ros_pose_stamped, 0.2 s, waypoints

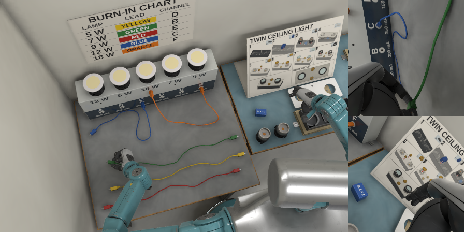R 443 -271 154, -8 0 -100, 100 0 -8, 96, tips 15 -12 123, 21 106 124, 4 106 125. L 448 501 58, 17 71 -68, -94 32 11, 2, tips 13 -35 123, 16 -59 124, 7 -45 63. Base. Camera 63 342 1445, 35 -9 -93, -27 -96 -1
right_pose: {position: {x: 0.4431, y: -0.2706, z: 0.1538}, orientation: {x: -0.707, y: -0.706, z: 0.026, w: 0.028}}
right_gripper: {position: 0.0960}
right_thumb: {thumb_x: 0.0150, thumb_y: -0.0120, thumb_z: 0.1231}
right_index: {index_x: 0.0212, index_y: 0.1056, index_z: 0.1243}
right_middle: {middle_x: 0.0040, middle_y: 0.1063, middle_z: 0.1253}
left_pose: {position: {x: 0.4479, y: 0.5015, z: 0.0579}, orientation: {x: -0.515, y: 0.758, z: 0.272, w: 0.294}}
left_gripper: {position: 0.0025}
left_thumb: {thumb_x: 0.0134, thumb_y: -0.0346, thumb_z: 0.1229}
left_index: {index_x: 0.0162, index_y: -0.0588, index_z: 0.1242}
left_middle: {middle_x: 0.0068, middle_y: -0.0452, middle_z: 0.0628}
base: {forward: 0.0000, left: 0.0000, turn_left: 0.000}

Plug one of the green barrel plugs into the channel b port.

right_pose: {position: {x: 0.4432, y: -0.2706, z: 0.1535}, orientation: {x: -0.707, y: -0.706, z: 0.026, w: 0.028}}
left_pose: {position: {x: 0.4681, y: 0.4910, z: 0.0620}, orientation: {x: -0.442, y: 0.797, z: 0.274, w: 0.307}}
left_gripper: {position: 0.0000}
left_thumb: {thumb_x: 0.0131, thumb_y: -0.0440, thumb_z: 0.1205}
left_index: {index_x: 0.0184, index_y: -0.0472, index_z: 0.1207}
left_middle: {middle_x: 0.0068, middle_y: -0.0453, middle_z: 0.0627}
base: {forward: -0.0001, left: 0.0002, turn_left: 0.000}
